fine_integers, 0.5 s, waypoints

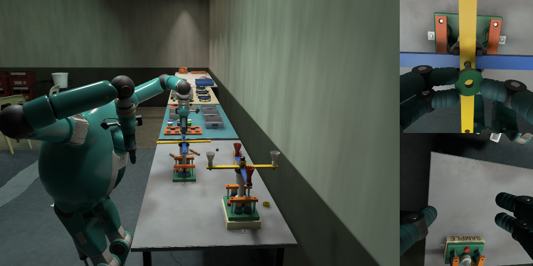R 314 -346 1137, -1 21 -98, -40 90 20, 60, tips 0 -39 145, 12 37 147, -12 38 146. L 389 227 1041, 0 0 -100, 18 -98 0, 18, tips 0 21 131, 12 -15 130, -12 -14 130. Base. Camera 662 -1288 1506, -12 95 -29, 99 13 1
31377,-34598,113723,-6291,30228,3234,5960,0,-3919,14544,1151,3740,14676,-1152,3760,14643,38940,22684,104132,31269,2881,1,1831,0,2097,13097,1151,-1481,13019,-1152,-1407,13022,0,0,0

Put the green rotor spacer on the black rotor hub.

31375,-34533,113741,-6131,30319,3237,5994,0,-3942,14545,1151,3776,14680,-1151,3745,14648,38917,22787,103111,30127,2774,355,405,0,1398,12698,1152,-1104,12863,-1151,-1029,12863,1,-39,0
